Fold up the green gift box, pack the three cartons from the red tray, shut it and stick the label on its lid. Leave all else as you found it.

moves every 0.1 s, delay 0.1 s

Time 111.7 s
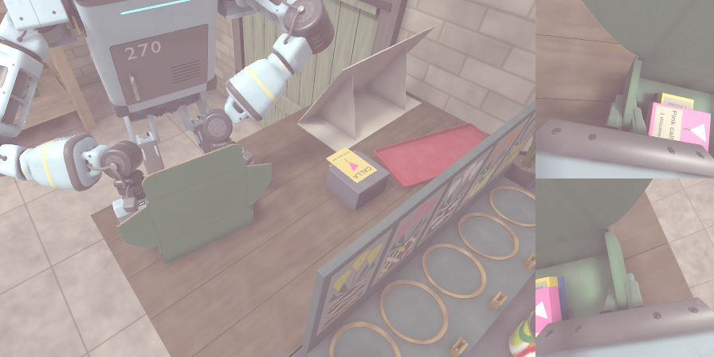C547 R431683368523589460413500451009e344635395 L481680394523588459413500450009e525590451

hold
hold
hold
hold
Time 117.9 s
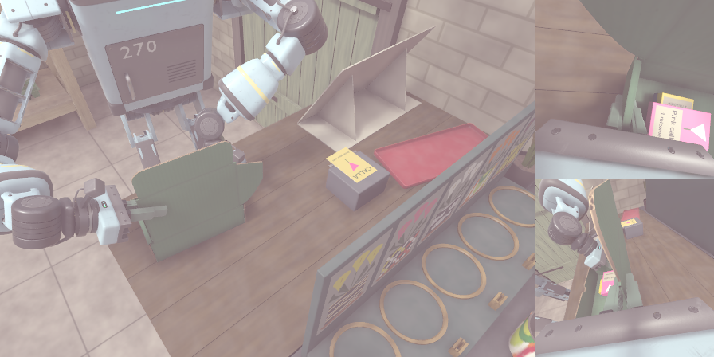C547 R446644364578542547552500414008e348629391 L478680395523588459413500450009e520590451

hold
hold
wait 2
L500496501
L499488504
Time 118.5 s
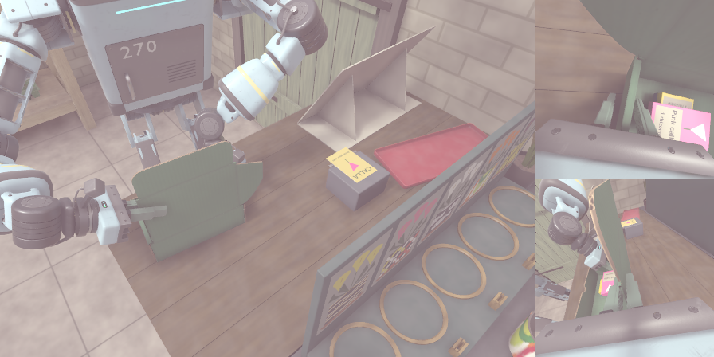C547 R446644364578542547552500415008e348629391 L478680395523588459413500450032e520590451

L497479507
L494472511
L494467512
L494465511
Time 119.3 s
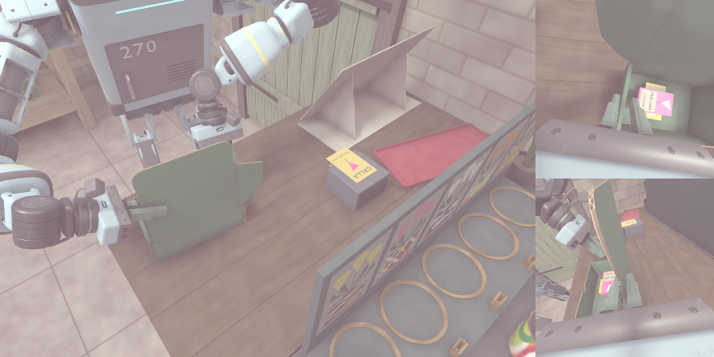C547 R446644364578542547552500415008e348629391 L475657402516589458412493452013e528575458

L508465499499504519500e529488537
L513467498499504519500
L520470495499504519500
L526475493499505518500
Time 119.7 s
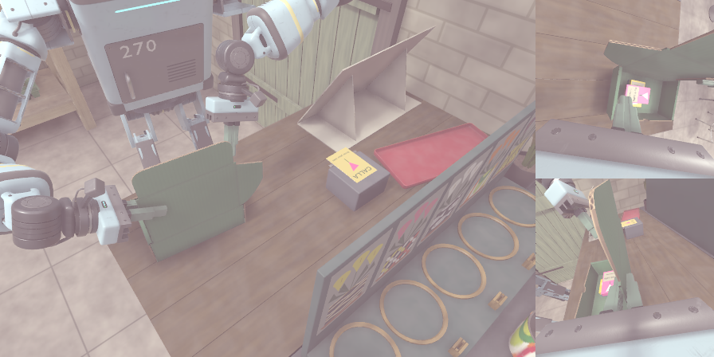C547 R446644364578542547552500415008e348628391 L478643402492589456414471457000e541570474

L528481487499505518500
L526488480500504518500
L524493474500504519500
L521497470500505519500
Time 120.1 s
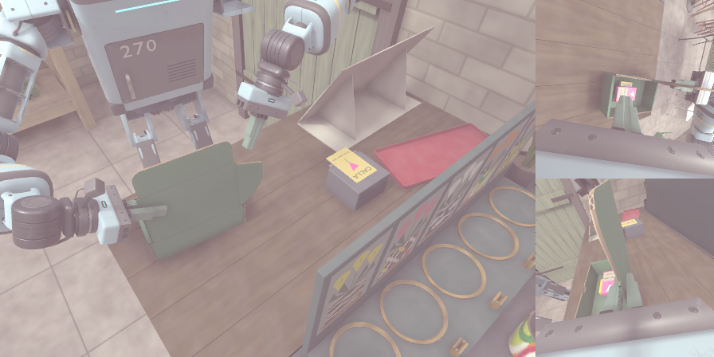C547 R446644364578542547552500415008e348628391 L490633397462582457424446463000e549576485

L518504469500505518500
L514512471500506518500
L509522478500504514500
L503531487500502507500
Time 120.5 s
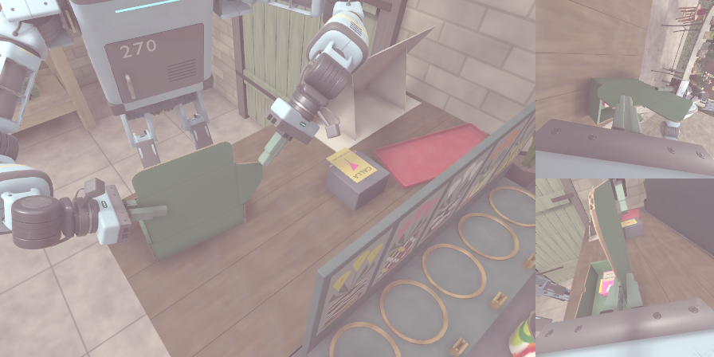C547 R446644364578542547552500415008e348628391 L497634384438568462440427468000e547591480

L496527499
L491514512
L489503520498497498500e513493521
L488500524495493497500
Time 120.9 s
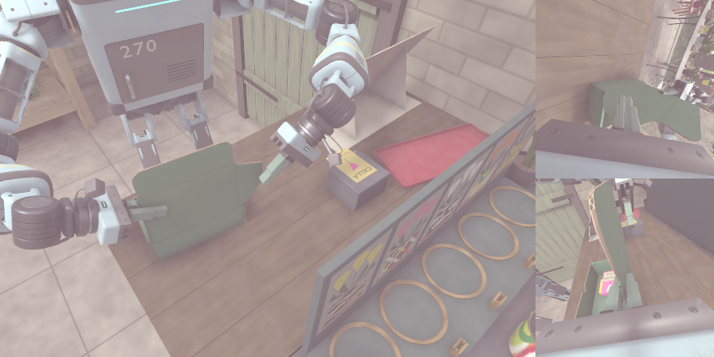C547 R446644364577542547552500415008e348628391 L496644383433564463444423469000e545599478

L484500523493490496500
L479500520492489495500
L475499513493491496500
L476499506495494498500
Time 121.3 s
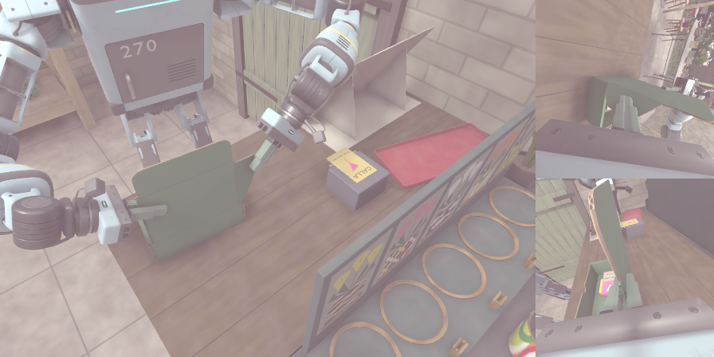C547 R446644364577542548553500415008e349628391 L490644392443564449443424468000e551593489

L479500501496495498500
L481500500496495498500e496484489
L480500497496495498500e496501490
L478500493496495498500e495522491
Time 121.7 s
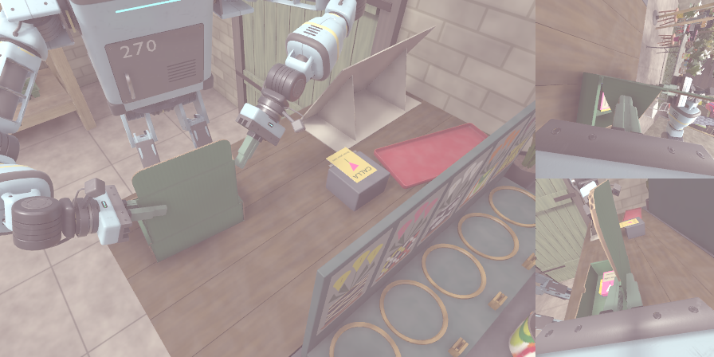C547 R446644364577542549554500416008e349628391 L482644394451562439444424469000e550585487

R499501502495503498500 L483502495496495498500
R496502508489502494500e477504508 L489506503
R493503512484502491500 L492510510
R493504514483501490500 L493512512
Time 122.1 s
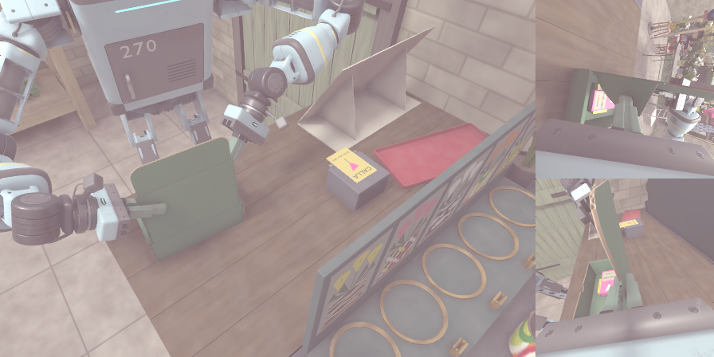C547 R445644365579542545553491415008e345629392 L475645393456559433444423469000e549594485

R493505513483501490500 L494513510
R493507513482501490500 L495514509
R493508513482501491500 L496515508
R493509513483500491500 L496516508
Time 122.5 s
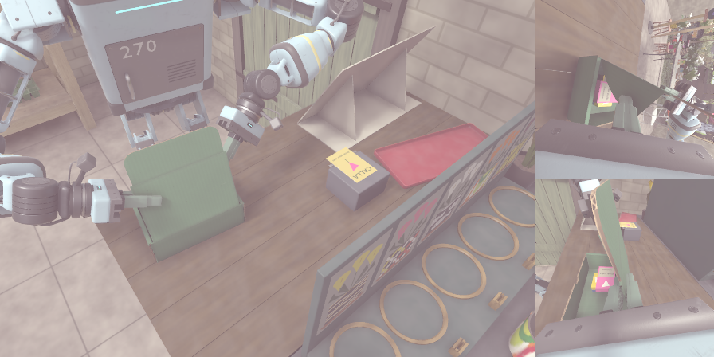C547 R442646371586540533548463421008e334633399 L472650398456559433444423469000e550601488

R494510512483499491500 L496516507
R494511512483499490500 L496517506
R496509509488500493500 L498513503
R498505505495500497500
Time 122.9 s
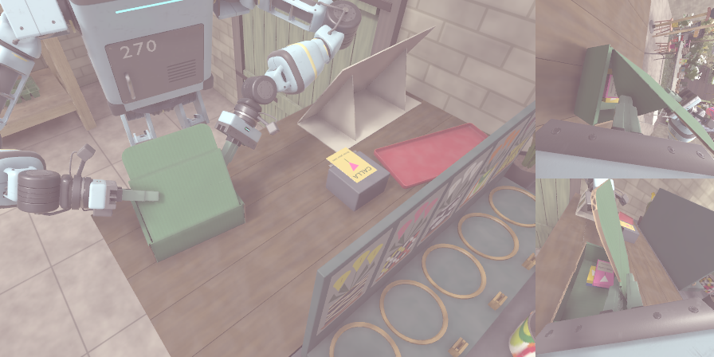C547 R439649376591535523541437434008e326637407 L470656402456559433444423469000e549607490

L500502499
hold
hold
R500504503496499498500 L508492506502501498500
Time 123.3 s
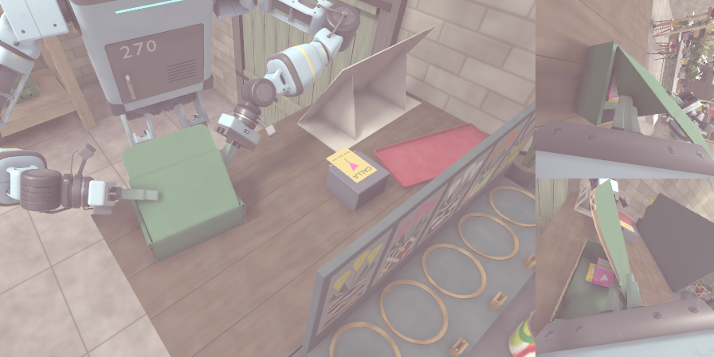C547 R439650377592533521539433437008e325638409 L470658402456559433444423469000e549608491

R498508506491499495500e493504509 L520479516506502496500e513461510
R497510507488500494500 L520465520507502494500e513448511
R497510507489500494500 L509458519508502494500e507449505
R498507505492500496500 L495456514509502493500e500453493
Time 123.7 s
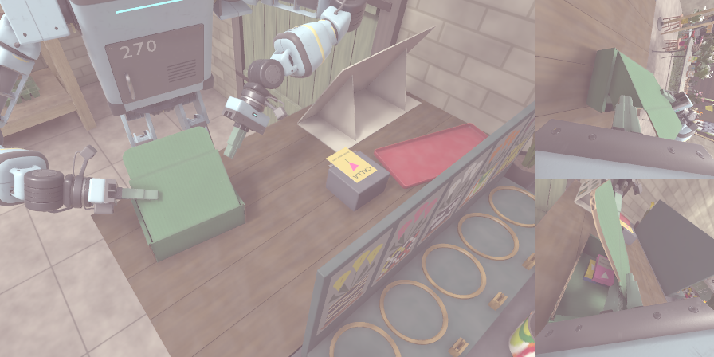C547 R438652379594530518534424445008e322640413 L476650408458566437439428466000e553595494

R499504502 L484457508509503493500e493457482
L472466498508503493500e485465467
L462482488508503494500e474474452
L456495481509503494500e466482444
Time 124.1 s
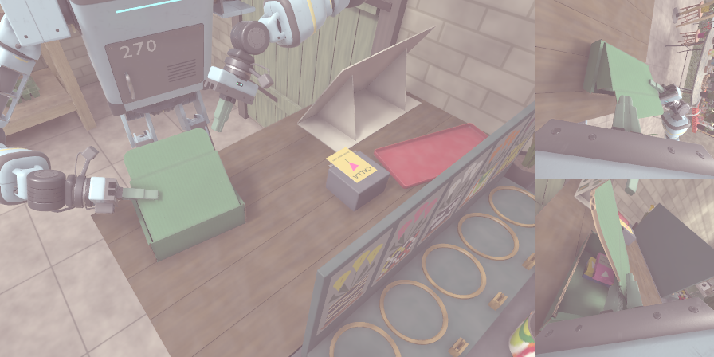C547 R437654380595527515531419450008e322641415 L468632410464578448430441460000e550577487

L454498478508503494500e460485445
L454501478508503494500e456489449
L455502477508503494500e452493453
L456506477508503494500e450496458
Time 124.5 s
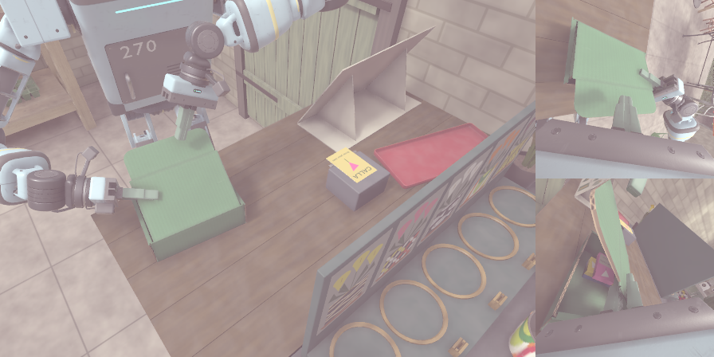C547 R437654380595527515531419450008e322641415 L450631403468585459424451457000e533571464

L456510477507503494500
L466514486503501496500
L480519502497499499500
L492522511492497500500
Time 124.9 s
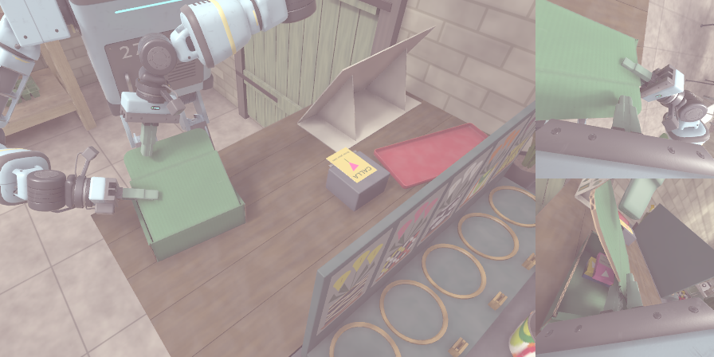C547 R437654380595527516531419451008e322641415 L431636395475591468419462455000e513571449

L496523511489496501500
L498525507489496501500
L500526503489495501500
L502525498489495501500e501521498
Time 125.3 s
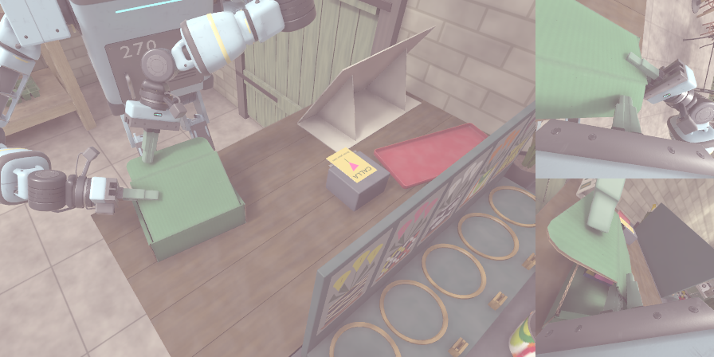C547 R437655380595528515532418452008e321641416 L430645398476584452422454457000e512575448

L504523495489495501500e502524499
L505520492489494501500e501526499
L507519489490494502500e502526500
R500499501500500497500 L506519492493496501500
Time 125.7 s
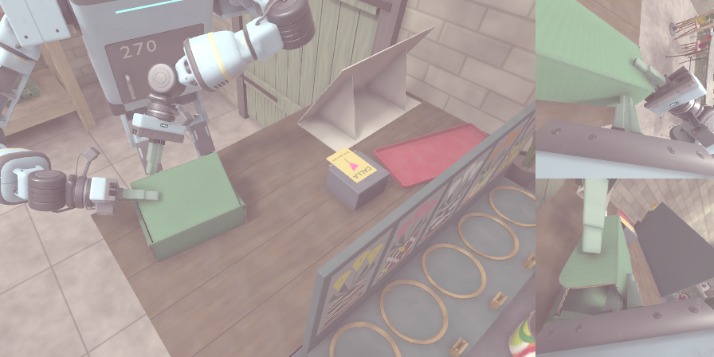C547 R437655380595529515532418452008e321641415 L431653395479574436427445460000e512584447

R498504504494500494500 L504518497
R497507506491500493500 L502517500500499500500
R497509506490499493500 L501515501
R497510506490499494500 L501510501
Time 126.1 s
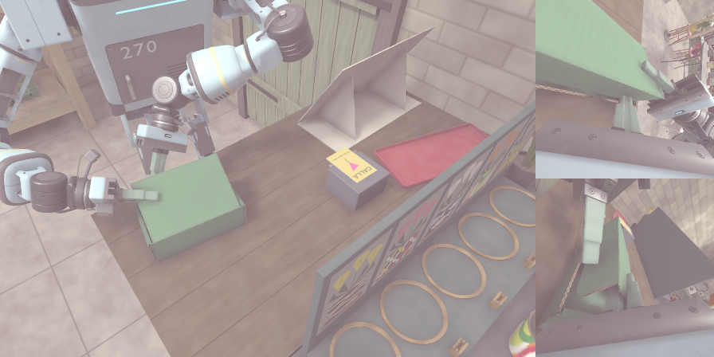C547 R437656381597523512526412460008e321644419 L432659394480571432428443461000e512591447

R497510505491499495500 L501506501
R498510504492499496500 L500502502
R498510504492499496500 L499501504
R498508504494499496500 L500500503
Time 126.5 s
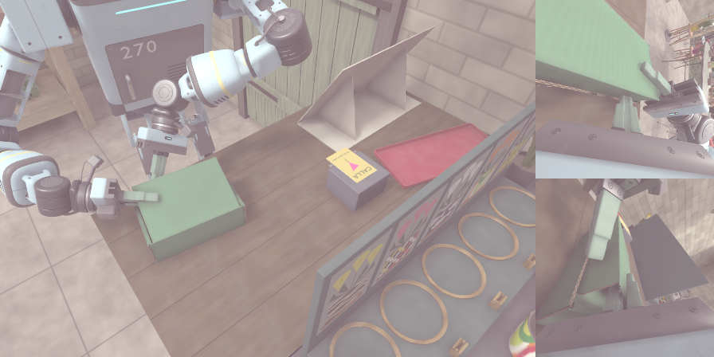C547 R436660382598518510520406471008e322649425 L431662395480571433428443461000e512594447

L500500502
hold
hold
L501498501501500500500
L504488504506503500500
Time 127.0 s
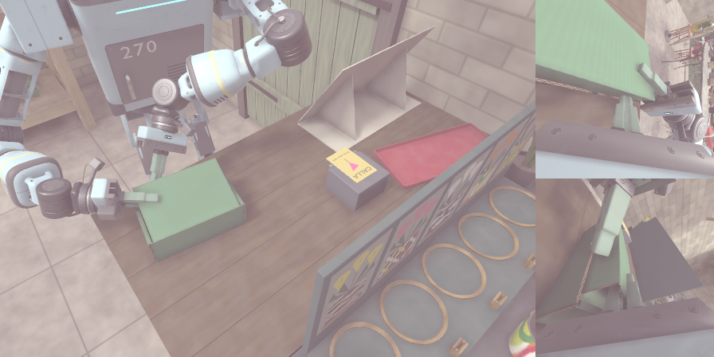C547 R436661383598515509517404476008e323651428 L431662396481571432428443460000e512594447

L508476507512506499500
L513471506515507499500
L516473503516507499500
L521483494515507499500
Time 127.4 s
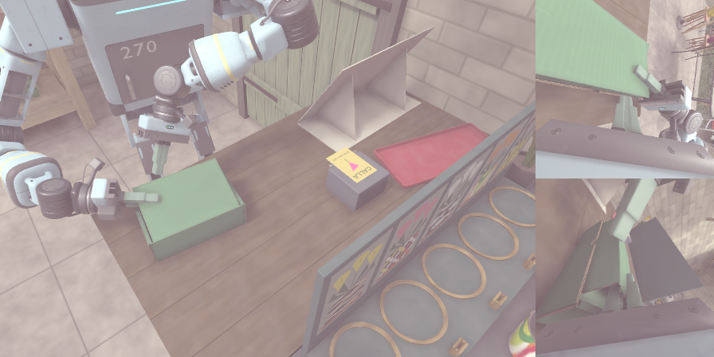C547 R436661383598515509517404476008e323651428 L434653399477580445425450458000e515582449

R500502501500500501510 L524494487512506500500
R500500500 L521510486508503500500
R501498499 L515520488503501500500
L508516494
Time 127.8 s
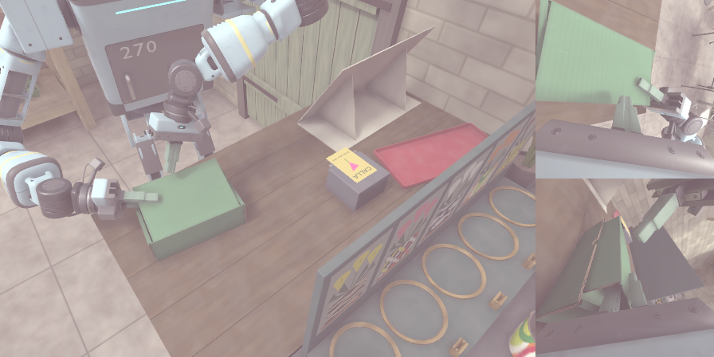C547 R436661383598516509518404476018e323651428 L443650394474589461421458456000e519574452

R498498500 L503506498
R485497499
R471495497
R464494495e477487509
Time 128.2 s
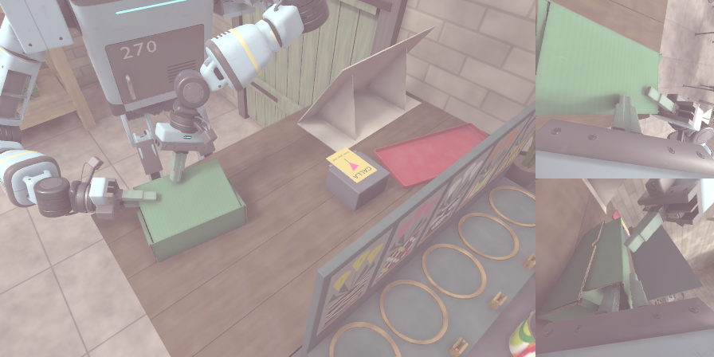C547 R434660383598516509518405476018e321650428 L445654393474589462421458456000e519577452

R463494495e477486509 L500503500
R464495496e479487510 L499509502
R467493496500499499510e482488508 L498516504
R479478491 L498518505
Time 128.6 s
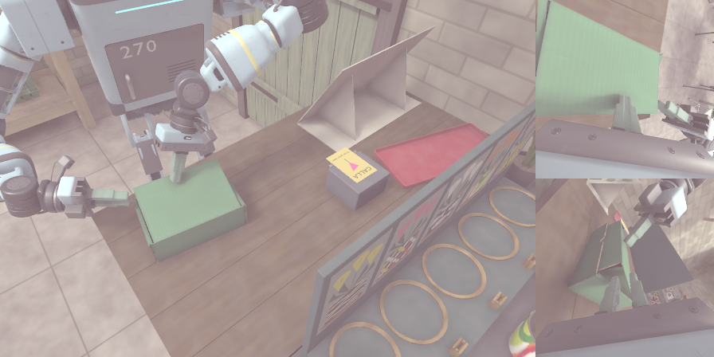C547 R418658381598516509518405476018e311644433 L445656393474589462421458456000e519577451

R494466488499500501500 L498517504
R519472499498500501500 L498514503
R541489513498500501500e512502484 L499512502
R551498520498501501500e519507483 L500509501
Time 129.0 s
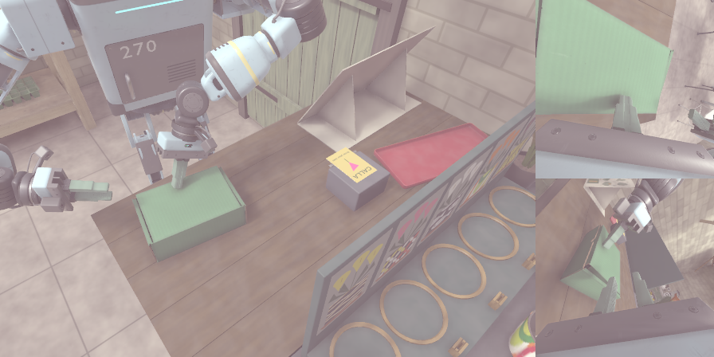C547 R415647378598517509518404478028e308639429 L444662394474589462421458456000e519582451

R551500521498501501500e522509483 L501504500501500500500
R551501522e526511483 L505486496505501498500
R552501521498500500500 L510468492508502495524
R552501522498500501500 L516460485510502494500
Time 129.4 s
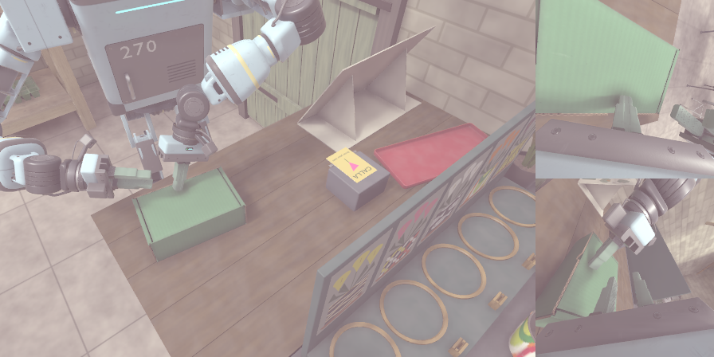C547 R437647387598518508519404480028e317643422 L445663394475590465420460455000e518581450

R552502522498501501500 L521464482511502494500
R554505528499499501500 L519461475509502497500
R561512541501496503500 L513455467507502498500
R497503502500499501500 L497503501498499500500
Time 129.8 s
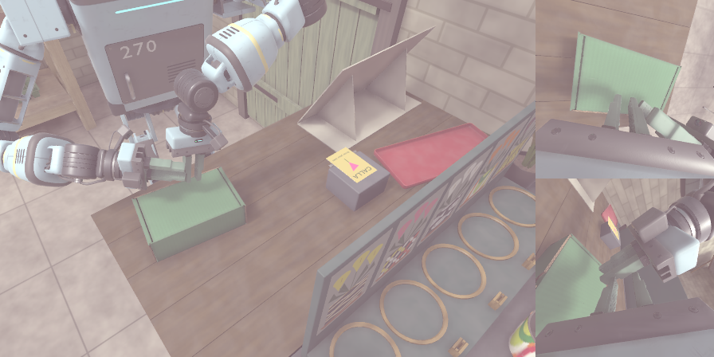C547 R455642388599516501516403484026e329647415 L457652392484597483415478452015e518574451

R498508506
L490511510499499502493
hold
L499500498
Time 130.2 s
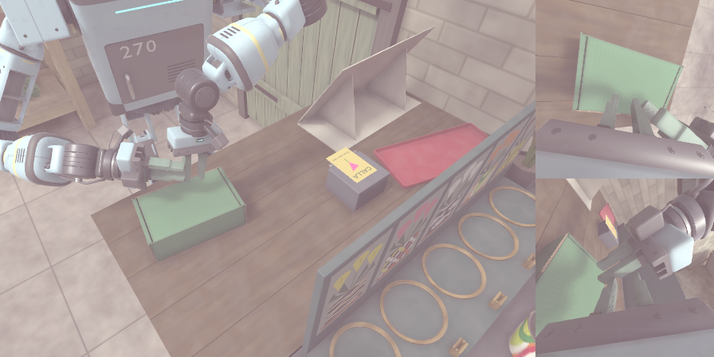C547 R454643388599516500516403484028e329647416 L456652392484597481415477452017e518574451

R493502501 L501494501
R478501501 L505482505
R472508501 L508472505501500499500
R481522504 L506467498503501499500
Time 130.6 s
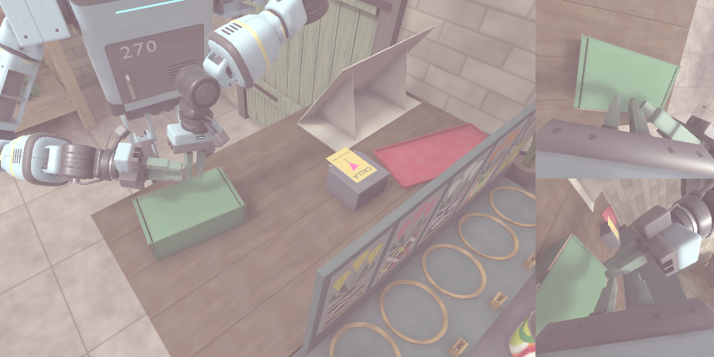C547 R452643388599517502517403484028e325645417 L456651392484597481416477452015e519572452

R492527505 L505469488505502498500
R498516502 L506474478505502498500
R509504504 L508480471505502498500
R527500511500500501500 L509487466505502498500
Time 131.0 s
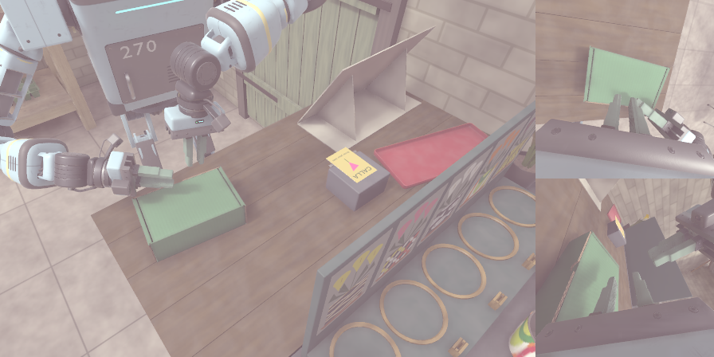C547 R445651390599517502517403484028e321646422 L460636389486598487414482453015e517567452

R541500517499499501500 L507493471505502499500
R545499519499499501500 L504498485
R545499520499499502500 L501500496500500499500
R545499520
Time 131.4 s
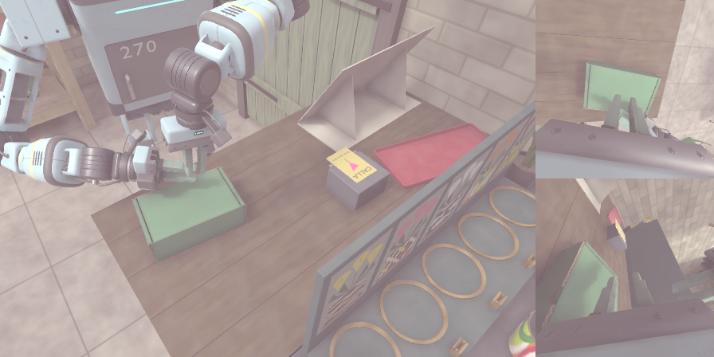C547 R460651396598518503518403485028e333651419 L462633378487599495412486454015e508570447

R545499519499500501500e549519511
R546500519499500502500e550517513
R546500520499499502500e549512512
R545499519499499501500e547508511
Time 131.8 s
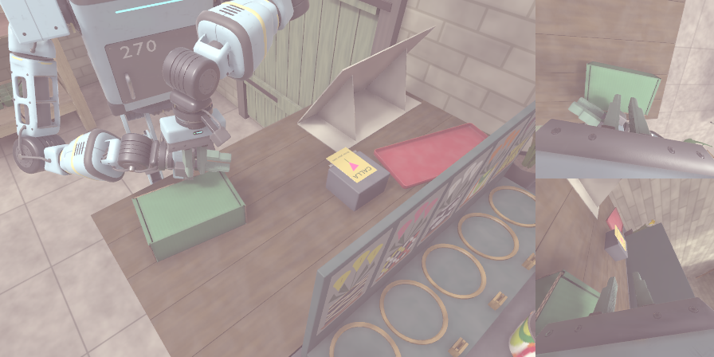C547 R480651404598520503521403487028e354659422 L462632378488599494412487454015e508570447

R545499519499499501500
R545499519 L500500500
R545499520499500502500
R545499519498500502500e545496514
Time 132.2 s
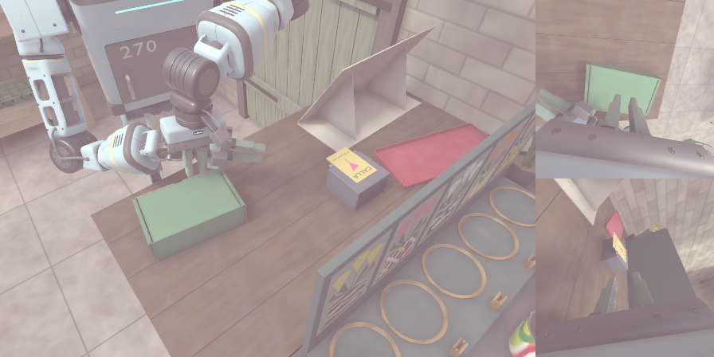C547 R497650411597522505522403488028e374661426 L462632378488599494412487454015e508570447

R545499520499499501500e544493514
R545499519499499501500e542490512
R545500519e542488512
R545499519499499501500e542485512
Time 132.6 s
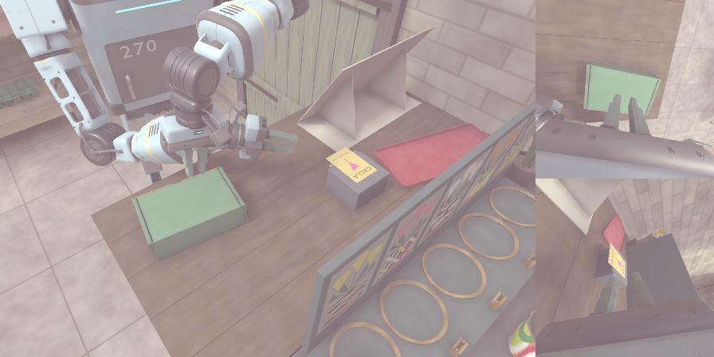C547 R517650419597524505524404490028e393658431 L462632378488599494412487454015e508570447

R536499516499499501500e534485510
R519499508e517491505
Re504498502
hold
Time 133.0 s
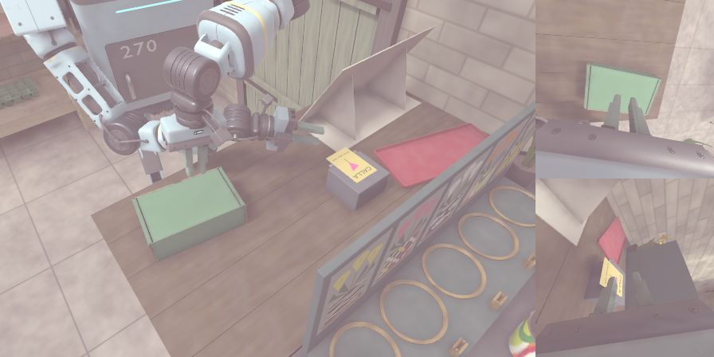C547 R534650426597525506526404492028e407652435 L462632378488599494412486454015e508570447

hold
hold
R497517500499500500500
R496533500498500499500
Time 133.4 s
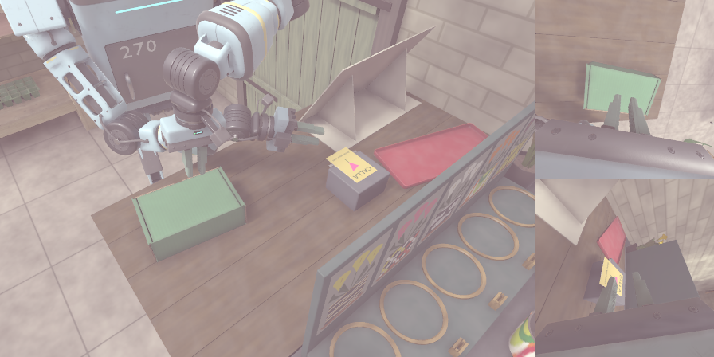C547 R534650426597525506526404492028e406653435 L462632378488599494412487454015e508570447

R503539501498500498500
R512533502498500498500
R510521501498500499500e507492489
Re502493485
